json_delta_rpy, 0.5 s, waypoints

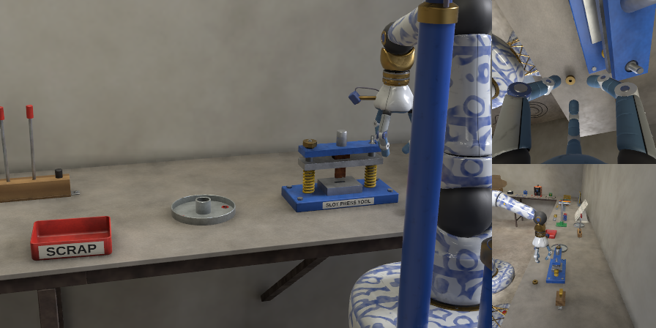R 441 -43 155, 0 0 -100, 65 -76 0, 47, tips 0 -32 146, 27 16 146, -27 16 146. Base. Camera -1044 708 657, 92 -25 -32, -26 -97 0

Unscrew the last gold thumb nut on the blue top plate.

{"arm": {"position": {"x": 55.8, "y": 93.6, "z": 53.2}, "rotation": {"roll": 0.0, "pitch": -0.1, "yaw": -55.9}, "thumb": {"thumb_x": 0.0, "thumb_y": -0.2, "thumb_z": 0.0}, "index": {"index_x": 0.1, "index_y": 0.0, "index_z": -0.1}, "middle": {"middle_x": 0.2, "middle_y": -0.2, "middle_z": -0.1}}, "base": {"forward": -0.7, "left": -0.2, "turn_left": 0.0}}
